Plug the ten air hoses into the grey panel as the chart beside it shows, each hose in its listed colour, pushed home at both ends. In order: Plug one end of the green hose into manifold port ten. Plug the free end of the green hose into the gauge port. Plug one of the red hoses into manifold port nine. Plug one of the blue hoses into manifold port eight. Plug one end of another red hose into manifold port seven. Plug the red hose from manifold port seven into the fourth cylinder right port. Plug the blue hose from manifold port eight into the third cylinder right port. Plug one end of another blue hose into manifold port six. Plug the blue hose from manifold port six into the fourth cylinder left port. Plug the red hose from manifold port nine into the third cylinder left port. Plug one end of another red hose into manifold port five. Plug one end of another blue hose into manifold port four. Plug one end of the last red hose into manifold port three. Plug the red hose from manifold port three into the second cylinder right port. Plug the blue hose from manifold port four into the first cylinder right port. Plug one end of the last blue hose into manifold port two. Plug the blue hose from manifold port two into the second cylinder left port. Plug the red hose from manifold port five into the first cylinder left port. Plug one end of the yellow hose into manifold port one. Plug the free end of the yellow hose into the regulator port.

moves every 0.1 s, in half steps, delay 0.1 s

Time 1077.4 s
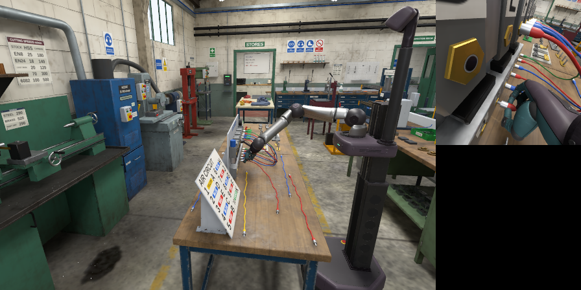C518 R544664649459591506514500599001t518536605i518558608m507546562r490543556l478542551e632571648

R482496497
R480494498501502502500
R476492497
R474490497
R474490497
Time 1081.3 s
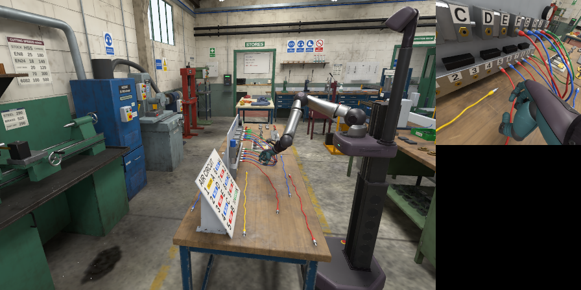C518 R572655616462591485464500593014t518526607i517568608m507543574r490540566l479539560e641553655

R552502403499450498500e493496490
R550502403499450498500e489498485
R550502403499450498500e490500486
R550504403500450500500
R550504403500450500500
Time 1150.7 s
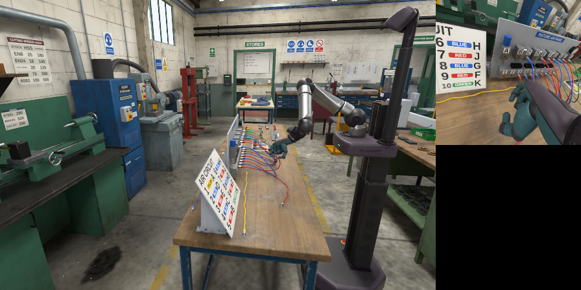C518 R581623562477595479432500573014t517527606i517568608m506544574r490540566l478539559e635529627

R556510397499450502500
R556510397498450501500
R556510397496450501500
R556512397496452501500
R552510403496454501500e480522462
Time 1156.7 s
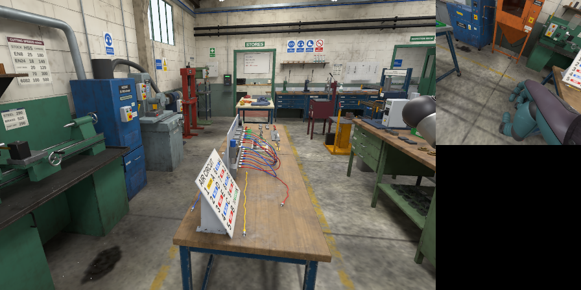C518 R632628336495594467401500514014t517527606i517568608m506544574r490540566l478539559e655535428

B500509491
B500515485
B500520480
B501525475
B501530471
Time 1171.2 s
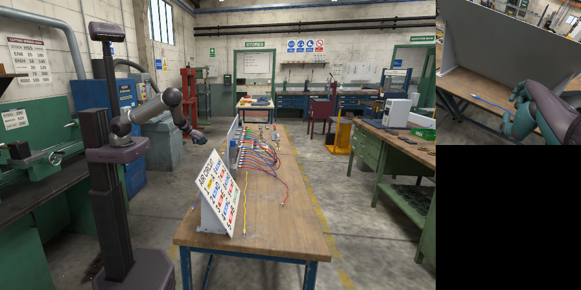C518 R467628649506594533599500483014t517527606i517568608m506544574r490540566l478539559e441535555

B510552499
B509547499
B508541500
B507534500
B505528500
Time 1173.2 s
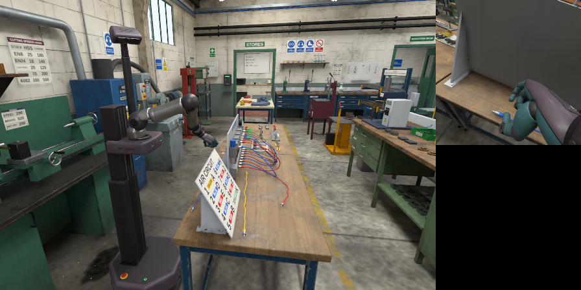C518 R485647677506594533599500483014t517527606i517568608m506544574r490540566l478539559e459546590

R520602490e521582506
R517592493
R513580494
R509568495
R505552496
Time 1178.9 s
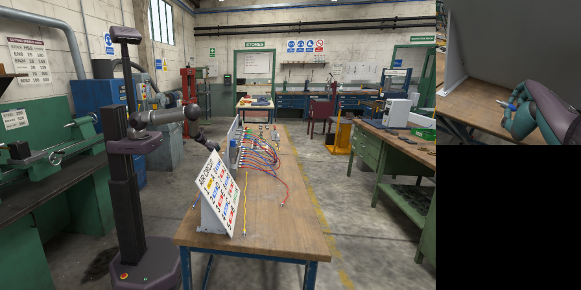C518 R491651679518588544597492477002t518535605i519558608m507546562r490543555l478543550e462559588

R494370508535520471500t503520488i500481487
R494370508535520471500t504522486i503479485e492480494
R494370508535522471500i504480486e495484497
R494372508535522471500e497488503
R494372508532520469500e497484511
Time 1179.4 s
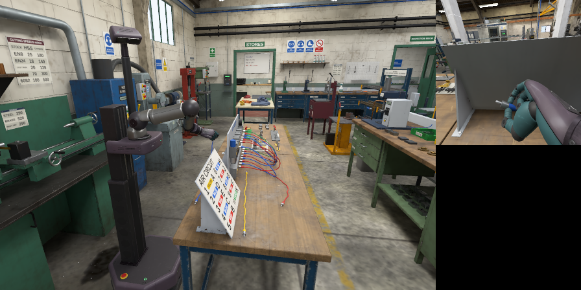C518 R492624681542569559589481459001t517535605i519557607m507545562r490543556l478542551e460554585

R495372510532520469500e499482517
R493372511533520471500e498480521
R494370508532520476500e497478518
R493368504529518479500e493470511
R491364499525514486500e487460498
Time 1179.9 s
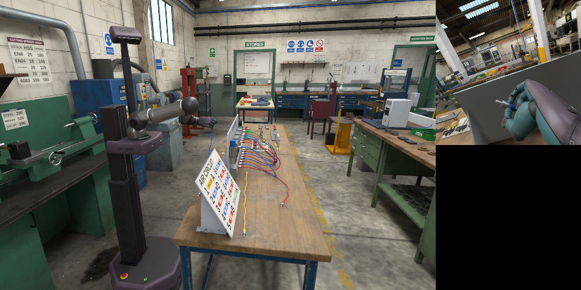C518 R492596684562544564577475442001t517536605i519557607m507545562r490543556l478542551e459550588

R488362495522510491500t504518490i504483489e481454487
R488358493520508496500t503514493i503486492m500500499r500501499l500500499e477450480
R487358491518506499500t503510495i502490495e475450478
R489358491516506499500t502510495e473452479
R487358491515506500500t502509496i502491495e474454483
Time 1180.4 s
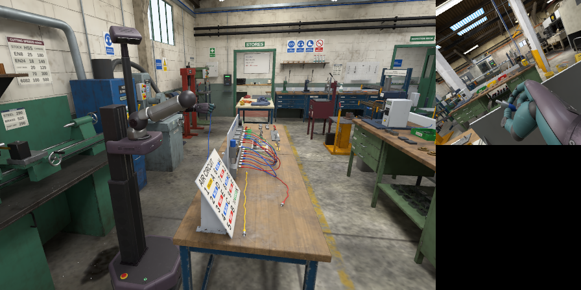C518 R491570684570531565571480433001t518535605i518557607m507545562r490544555l478543550e455540585

R486358490515506500500m500500501l500500501e475458487
R487356491516506499500r500500501e476460491
R486358490516506499500e475460495
R487358491516506499500t501511495i502489494l501499500e477462499
R486358490516506499500t501513493i502487492
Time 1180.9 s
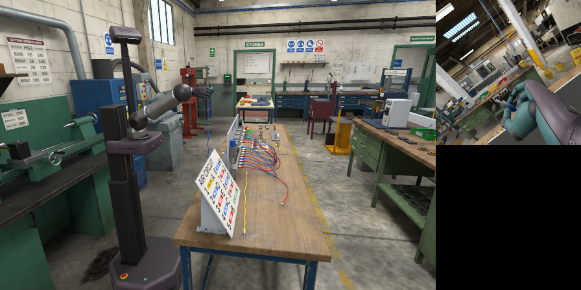C518 R489538682573523565568489428002t519535605i519558608m507545562r490544556l478543551e450531583

R487358491516506499500t501510495i501490494
R487368491515504500500t502511495i500489493
R487382491515504500500t502513493i501487491
R489410493t502516492i502485490e487478512
R492436494508502500500t502515492
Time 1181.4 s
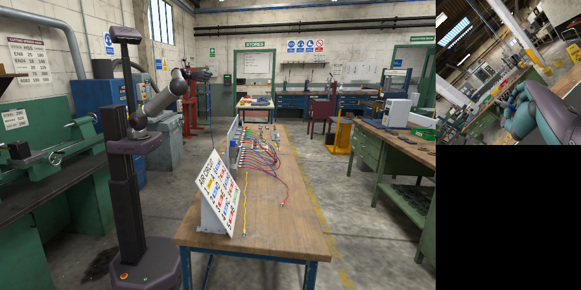C518 R487512681575517564565496424002t519535605i519558608m507545562r490544556l478542551e445523584

R494466495
Rt502517490i502483488
Rt503520489i503481487
R497496497t503522487i503479485
hold
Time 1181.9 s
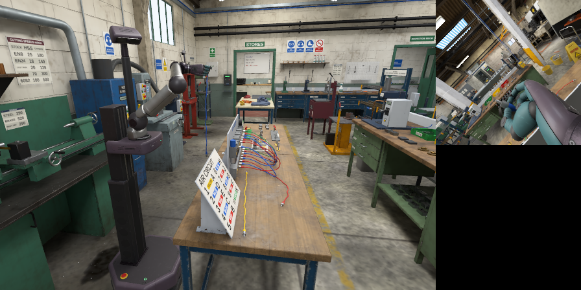C518 R486501680576514564565500424001t518535605i520557607m507545562r490544556l478542551e444521585

Rt503521487
hold
hold
hold
hold
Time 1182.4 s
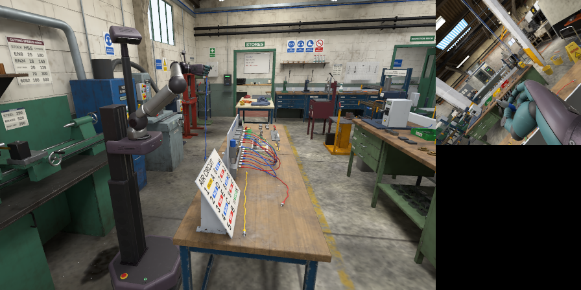C518 R486501680576514564565500424001t519536605i519558607m507545562r490544556l478542551e444521585

hold
hold
hold
hold
hold
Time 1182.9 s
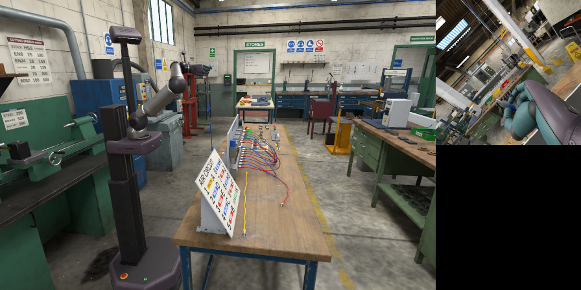C518 R486501680576514564565500424001t519536605i519558607m507545562r490544556l478542551e444521585

hold
hold
hold
hold
hold
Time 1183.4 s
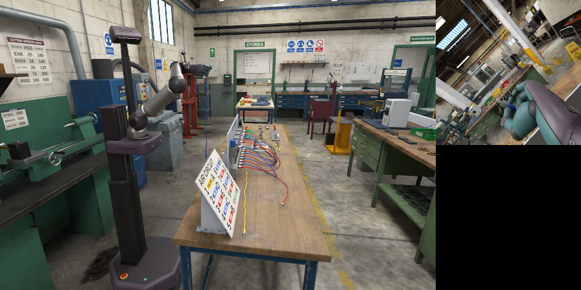C518 R486501680576514564565500424001t519536605i519558607m507545562r490544556l478542551e444521585

hold
B500499500
B499495500
B498488500
B496479500
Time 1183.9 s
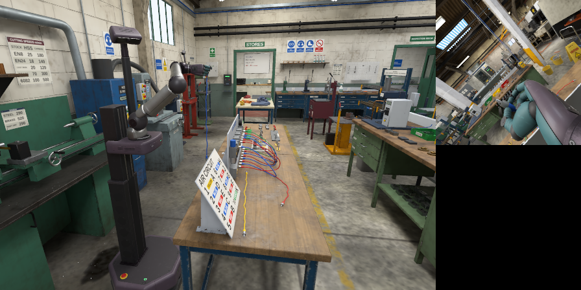C518 R486501680576514564565500424001t519536605i519558607m507545562r490544556l478542551e444521584

B495470500
B493462500
B492454500
Rt502519489i504481486 B491448501
Rt502515493i503484490m500500499r499500499l500501499 B490442501
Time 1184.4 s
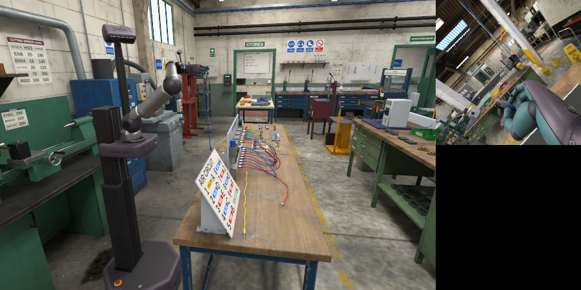C518 R481501664576514564565500424001t519536605i519558607m507545562r490544556l478542551e438521569

Rt501510496i502488493r499500498 B489437500
Rt501508496i502490494r500500499 B489433500
R495498497 B488430500
Rm500500501r500500501l500500501 B488428501
B487426500
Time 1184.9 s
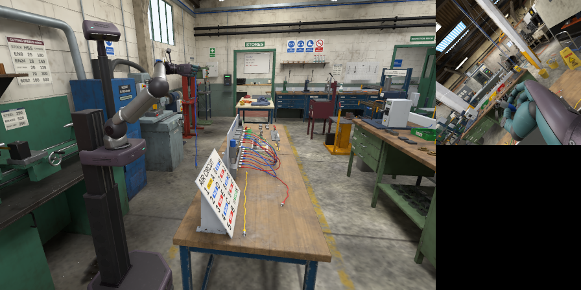C518 R471501636576513564565500424002t519535606i519558608m507545561r490544555l478543550e427521538

B487426500
B487427500
B488430501
B489433501
B489437500
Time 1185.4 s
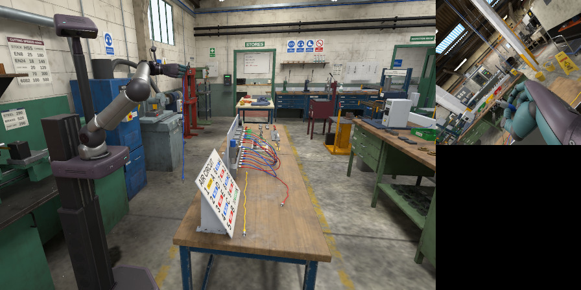C518 R456501597575514564565500424002t519535605i519557607m507545562r490544556l477543551e414521502

B490441500
B491447500
B492454501
B493462500
B495469500
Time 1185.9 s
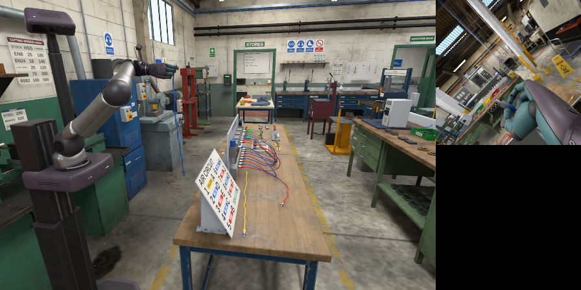C518 R447501571575513564565500424002t519535605i519557607m507545562r490544556l477543551e405521474

B496477500
B498486500
B499494501
B500496504
B500492510
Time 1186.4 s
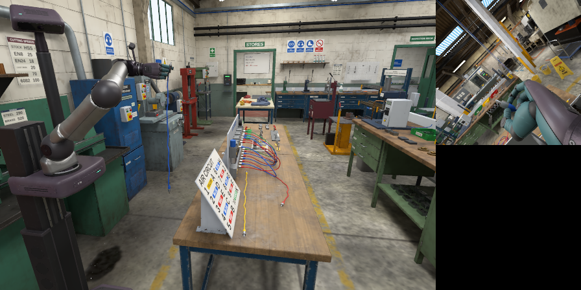C518 R443501559575513564565500424002t519535605i519557607m507545562r490544556l477543551e401521464

B500486517
B500479524
B500473530
B500467536
B501461543
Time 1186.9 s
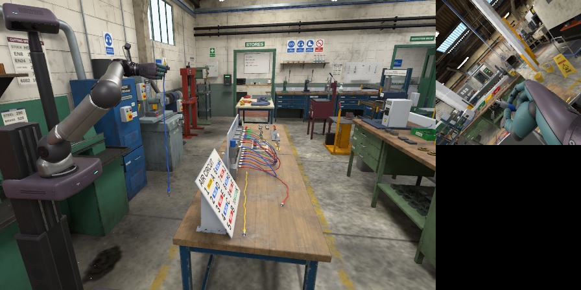C518 R437501560571514569570500429002t519535605i519557607m507545562r490544556l477543551e401521461

B501456549
B502451555
B502447560
B502443566
B502439570
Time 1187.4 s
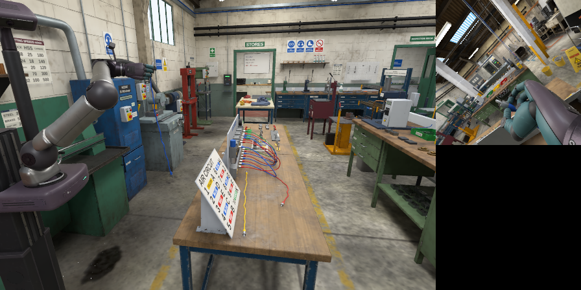C518 R419501556557514581582500442002t519535605i519557607m507545562r490544556l477543551e402521454

B503435574
B504431577
B504429580
B504427583
B505425586
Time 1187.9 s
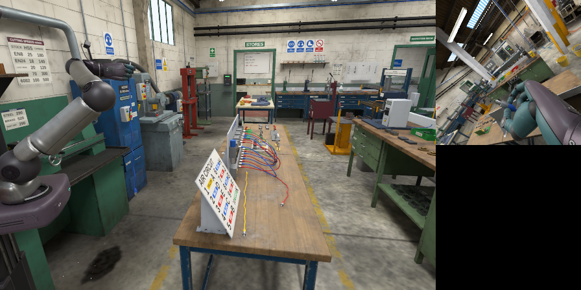C518 R394501546534514593594500466002t519535605i519557607m507545562r490544556l477543551e405521443

B505423588
Rt502509496l501499500 B505422588
B505422588
B505422589
B505423589
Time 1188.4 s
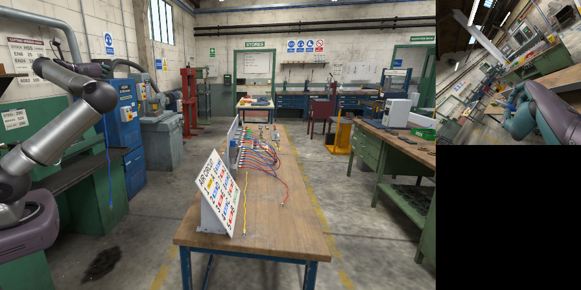C518 R370501527504513599600500496002t519534605i519557607m507545562r490544556l478542551e412521432

B505423587
B504425585
B504427583
B504429580
B504432577
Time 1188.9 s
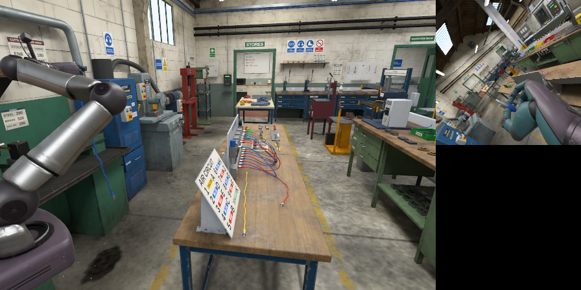C518 R353501501473513595596500527002t519534605i519557607m507545562r490544556l478542551e422521423

B503435574
B503439570
B502443565
B502448559
B501452554
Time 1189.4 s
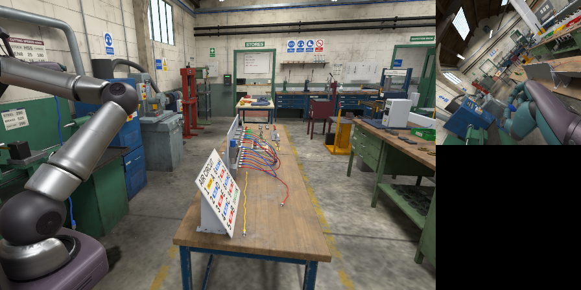C518 R346501476449513585586500551002t519534605i519557607m507545562r490544556l478542551e433521419

B501457549
B501462543
B501468537
B500474530
B500480523
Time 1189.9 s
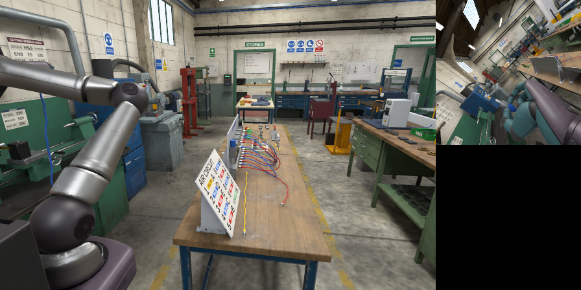C518 R345501460436513575576500565002t519534605i519557607m507545562r490544556l478542551e440521418

B500485516
B500491510
B500496504
B500495500
B500489500
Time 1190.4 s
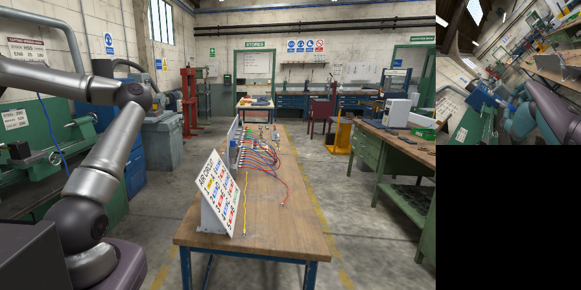C518 R345501455432514572572500569002t519534605i519557607m507545562r490544556l478542551e442521418

B500481500
Rt501510496i501489493 B501473501
Ri501490494 B501466500
B501459501
B501454501
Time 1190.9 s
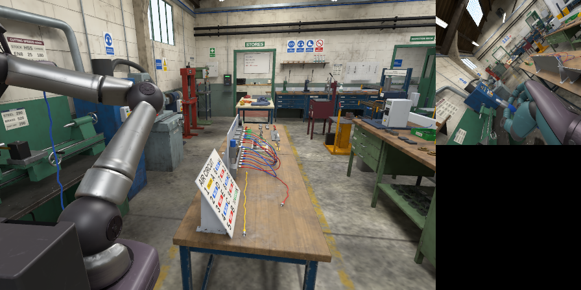C518 R355501454432514572572500569002t519534606i518557607m507545562r490544556l478542551e453521417

B502448502
B502443501
B502438501
B502434501
B502431502
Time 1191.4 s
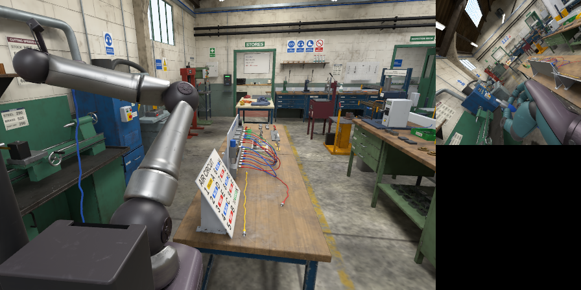C518 R382501451431514572572500569002t519534606i518557607m507545562r490544556l478542551e480521415

B502428502
B502426502
B503424501
B503423501
B503423502
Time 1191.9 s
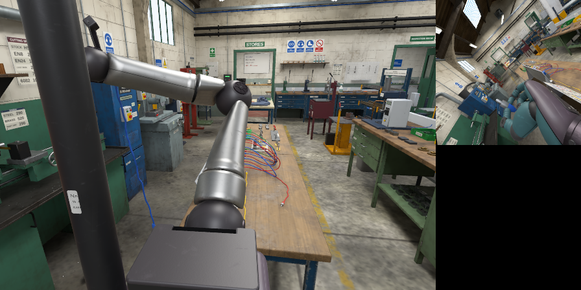C518 R415501448431514571572500570002t519534606i518557607m507545562r490544556l478542551e516521412

B502424502
B502425502
B502427501
B502430502
B502434501
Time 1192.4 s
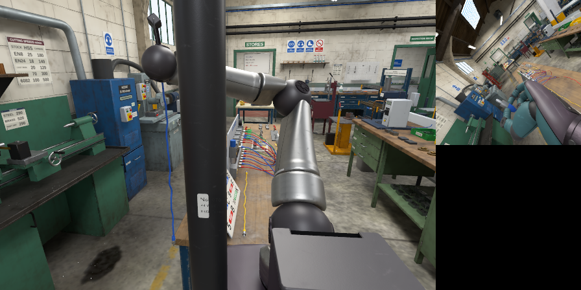C518 R457501445431514571571500570002t519534606i518557607m507545562r490544556l478542551e555521410

B502438501
B502443501
B502448502
B502453501
B501459501
